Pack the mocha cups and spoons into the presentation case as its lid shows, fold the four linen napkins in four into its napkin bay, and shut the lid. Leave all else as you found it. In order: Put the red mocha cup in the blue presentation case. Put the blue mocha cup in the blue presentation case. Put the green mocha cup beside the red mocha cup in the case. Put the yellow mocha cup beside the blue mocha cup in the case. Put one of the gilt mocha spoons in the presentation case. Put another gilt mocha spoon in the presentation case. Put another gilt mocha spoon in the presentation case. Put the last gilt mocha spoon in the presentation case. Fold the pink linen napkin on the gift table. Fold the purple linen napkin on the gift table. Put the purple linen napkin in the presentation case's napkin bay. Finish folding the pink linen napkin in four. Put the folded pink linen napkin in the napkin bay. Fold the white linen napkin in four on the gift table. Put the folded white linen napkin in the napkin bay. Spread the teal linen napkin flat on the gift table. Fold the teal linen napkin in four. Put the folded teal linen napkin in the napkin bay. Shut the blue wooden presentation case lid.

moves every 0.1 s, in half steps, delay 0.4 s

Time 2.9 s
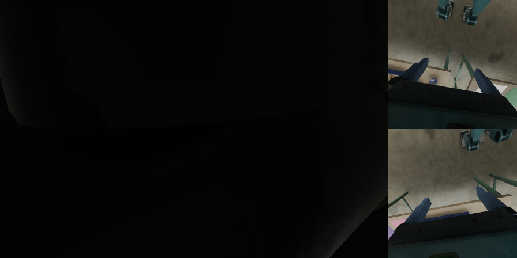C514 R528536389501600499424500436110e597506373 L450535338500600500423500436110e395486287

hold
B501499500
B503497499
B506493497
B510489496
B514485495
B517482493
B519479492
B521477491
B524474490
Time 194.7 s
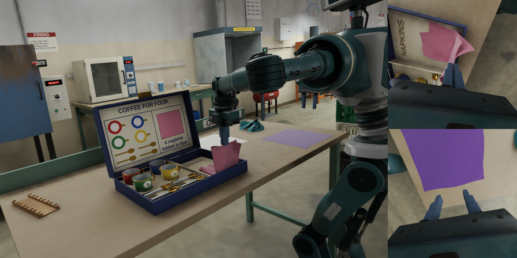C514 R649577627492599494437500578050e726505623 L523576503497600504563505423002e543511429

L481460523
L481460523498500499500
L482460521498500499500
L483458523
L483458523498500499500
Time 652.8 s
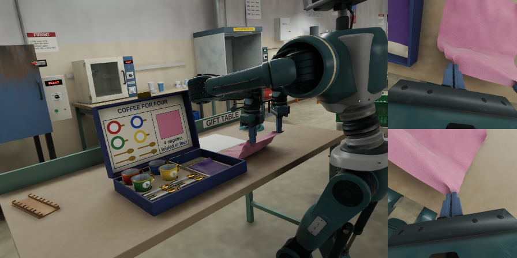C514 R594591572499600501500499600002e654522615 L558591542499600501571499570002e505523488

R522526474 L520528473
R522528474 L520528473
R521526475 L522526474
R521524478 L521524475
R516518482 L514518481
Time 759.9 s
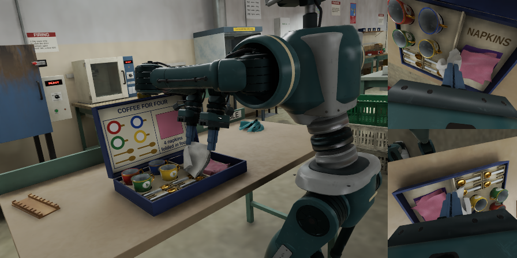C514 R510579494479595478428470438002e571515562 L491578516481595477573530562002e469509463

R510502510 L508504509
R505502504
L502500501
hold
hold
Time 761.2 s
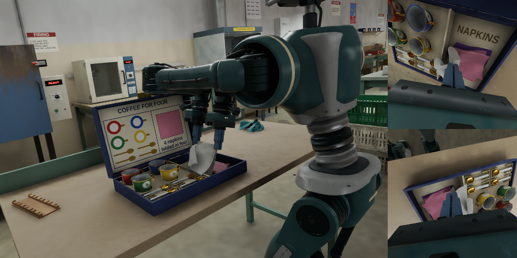C514 R516580499480595478428470438002e577515567 L497580522481595477573529562002e472510470

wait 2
R503502502 L502502501
R506506505 L506504505
R513510510 L512510511
R517512515 L515514516
R518514516 L517516517
R518516516 L517516517
R518518516 L517516517
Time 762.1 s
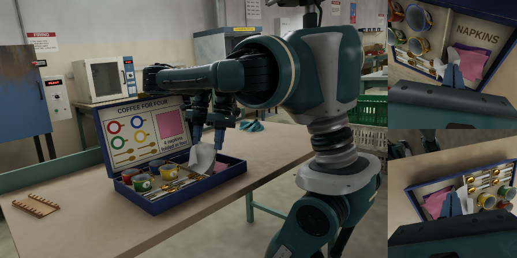C514 R517581500480595478428470437002e577515567 L498581522481595477573529562002e472511470

R518520516 L517518517
R517520515 L515520516
R515522513 L514522515
R515522513 L515522513
R517522515 L515522513
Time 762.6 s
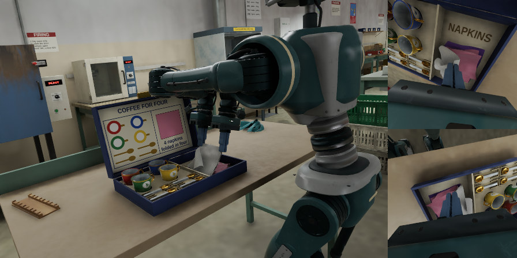C514 R521585504480595478428470438002e582517570 L502585527481595477573529562002e476513475

R517522515 L514522515
R515524513e512502507 L514524515
R513524512e511504506 L513524512
R512524511 L512524511
R512524511 L512522511
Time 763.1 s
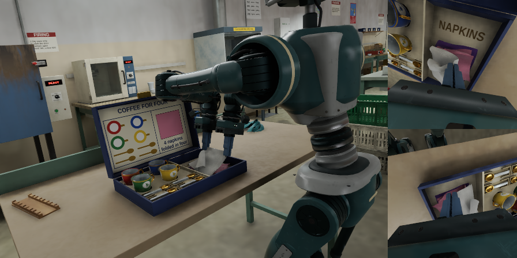C514 R525591508480595478428470438002e587520573 L506591530481595477572529562002e480517480

R512522511 L512522511
R510516510 L508518509
R506510505 L505512506
R502506501
hold
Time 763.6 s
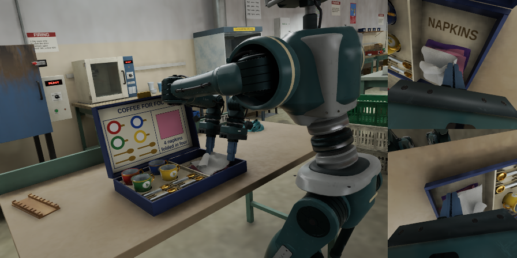C514 R529597511480595478428470438002e590522574 L510597534481595477573529562002e484521483

hold
hold
R501500498500500500514 L500500500500500500514
R501502498 L498502499
R498504499501500498500 L498504499
R497506500502500497500 L498506499501500498500
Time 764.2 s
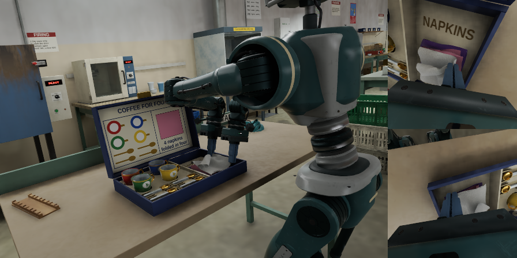C514 R530599512480595478428470438002e592523575 L511599535481596477573529562002e486523485

R498504499 L498506499
R498504499 L498504499501500498500
hold
hold
hold
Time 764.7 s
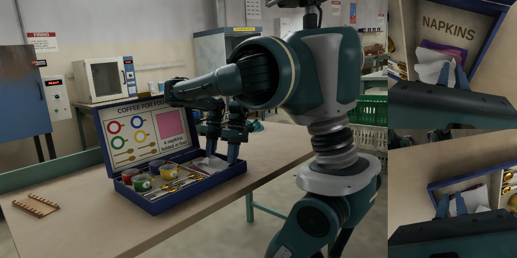C514 R530600512481596479427472437016e591524574 L510600535481596478573529562016e485523484

R502500501504500498500 L502500501502500497500
R503500502505500496500 L503502502504500495500
R505502504507500490500 L505504504507500490500
R506502505510500487500 L506502505511500488500
R505496506511500488500 L505496506511500488500
R505488504510500490500 L504488505510500490500
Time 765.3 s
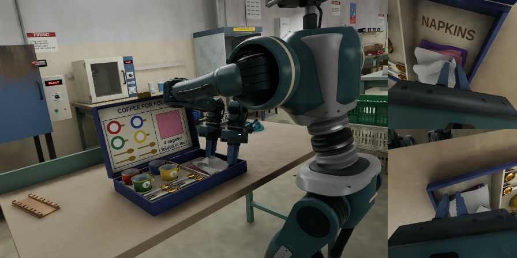C514 R530600512482596480427473437016e590524574 L510600535483596479573527563016e485523484

R503480502506500492500 L505480504506500492500
R502474501504500495500 L502474501504500495500
R502472501504500495500 L502472501504500495500
R500470497504500495500 L498470499504500495500
R493466492505500494500 L493468492504500495500
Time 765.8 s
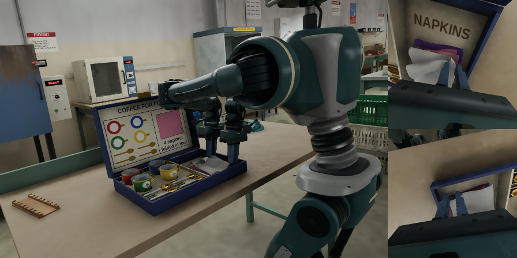C514 R531600513490599488425485435016e585521572 L512599536492599487575515564016e481524480

R487464488505500494500 L487464488505500494500
R481464481506500492500 L481464481506500492500e470474463
R478466479508500493500 L478466479508500493500e471478461
R473472475506500495500 L473472475506500495500
R470480473504500495500 L471480471504500495500
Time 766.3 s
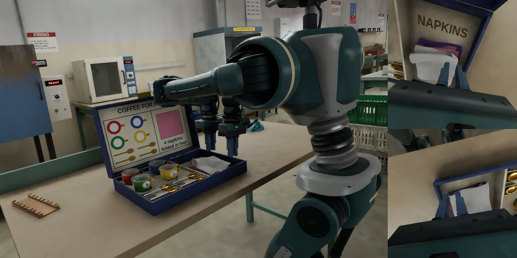C514 R531592513495600492425491435016e582516571 L512592535496599490576509565016e478520476

R475488477 L475488477
R483492485501500498500 L483492485501500498500
R492496494 L492496494
hold
hold
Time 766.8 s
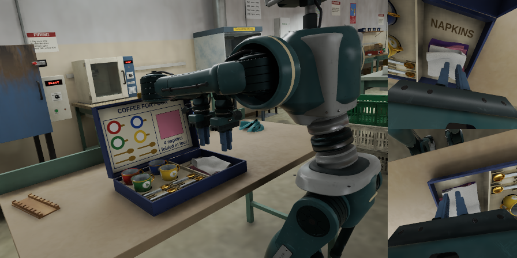C514 R525584507501600497424499434016e572511563 L505584529502600496576501565016e470516466

hold
hold
B500499500
B500495500
B500491500
B501486500
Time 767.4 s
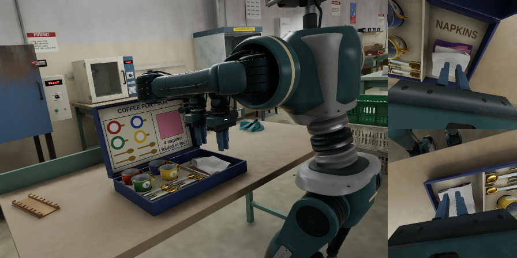C514 R522583505502600498424500434016e570511561 L503583528503600496576500565016e469515463

B501482501
B501479501
B501476501
B501473500
B501470500
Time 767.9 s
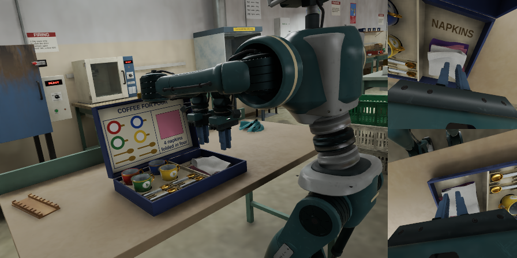C514 R525583508502600498424500434016e572511563 L506583531503600496576500565016e471515465

B501467501
B501465501
B502464501
B502463501
B502461501
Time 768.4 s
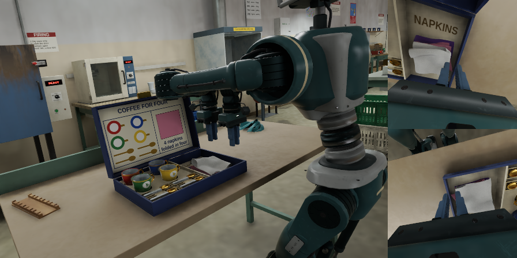C514 R535583518502600498425500434016e582511573 L516583540503600496576500565016e481515474

B501460501
B501460501
B501461501
B502462501
B502462501
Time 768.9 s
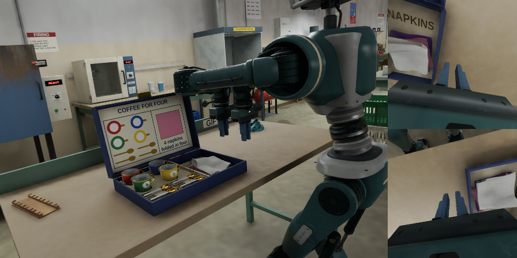C514 R549583531502600498425500434016e595511586 L530583554503600496575500566016e494515487

B502463501
B501466501
B501468501
B501470500
B501473500
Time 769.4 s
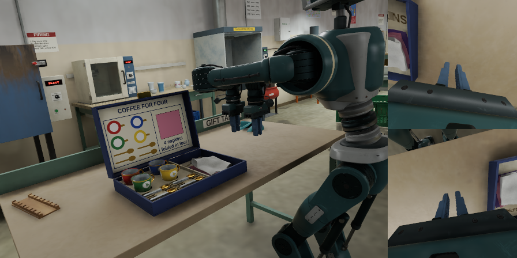C514 R564583546502600498425500434016e610511601 L544583568503600496575500566016e509515501

B501477500
B501480501
B501483501
B501487501
B500491500
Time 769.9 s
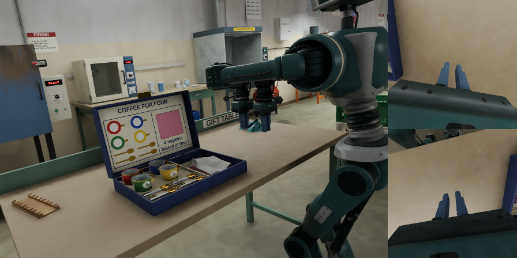C514 R575583557502600497425500434016e622511612 L556583579503600496575501566016e521515513

B500495500
hold
hold
hold
R510498507500500500524 L497498498
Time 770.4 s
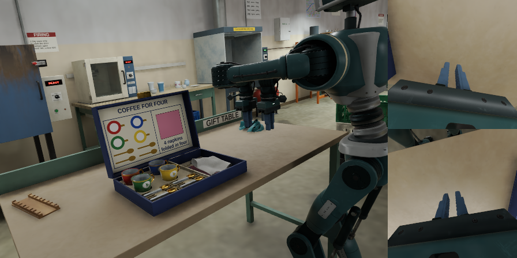C514 R580583562502600498425500433016e627511618 L561583584503600496575500566016e527515518

R521496515 L492496494
R537494530502502501500 L487494488
R551494542 L480494483
R559492548502500501500 L477492481500502500500
R562490551502500501500 L477490478
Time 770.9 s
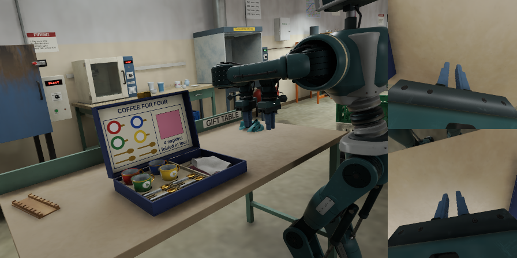C514 R582583563502600498425500433023e628511619 L560583583503600496575500566016e527515518

R561490552502502501500 L477490478
R557492554504502501520 L478492476
R544492562506502502500 L481492476503502500500
R531492573506504505500 L483492475503504500500
R522492578508506506500 L487492473502504501500
